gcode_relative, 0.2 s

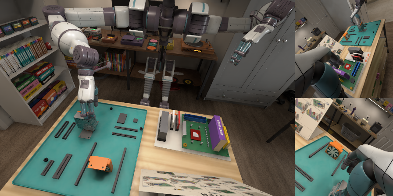R 687 -283 181, 0 1 -100, 99 15 0, 63, tips 21 16 153, 34 100 155, 9 100 154. L 331 429 385, 0 0 -100, -77 64 -1, 119, tips 21 12 152, 34 -127 155, 9 -129 155. Base. Camera 1107 16 694, -74 -7 -67, -15 99 7

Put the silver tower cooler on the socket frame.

T1 G91 G1 X2.0 Y-33.7 Z-4.8 A0.0 B-0.1 C-5.0 S63.5
